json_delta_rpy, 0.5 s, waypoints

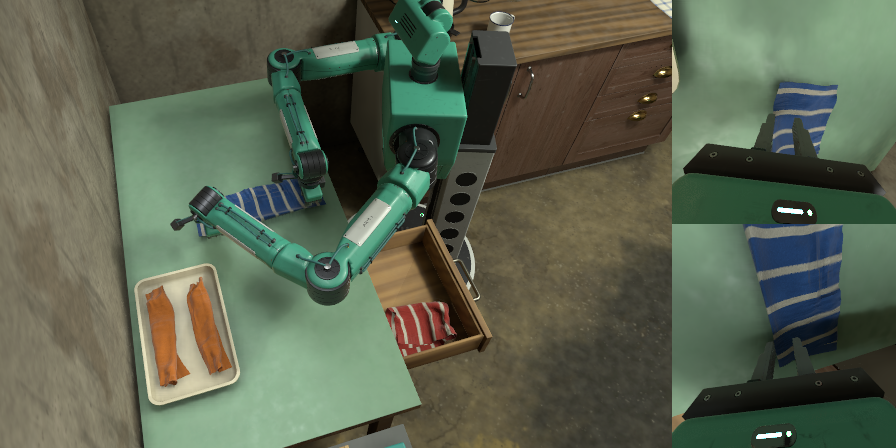R 369 195 852, 10 -24 -97, 34 -90 26, 26. L 626 307 851, 12 -37 -92, 30 -87 39, 26. Base. Camera 278 1252 2139, 0 -60 -80, -100 -3 2

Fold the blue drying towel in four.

{"right": {"position": {"x": 6.1, "y": -5.1, "z": 37.8}, "rotation": {"roll": 9.9, "pitch": 3.7, "yaw": 4.3}, "grip": 0.28}, "left": {"position": {"x": -2.6, "y": -2.2, "z": 39.8}, "rotation": {"roll": 9.7, "pitch": 3.3, "yaw": -3.7}, "grip": 0.27}, "base": {"forward": 0.0, "left": 0.1, "turn_left": 0.0}}
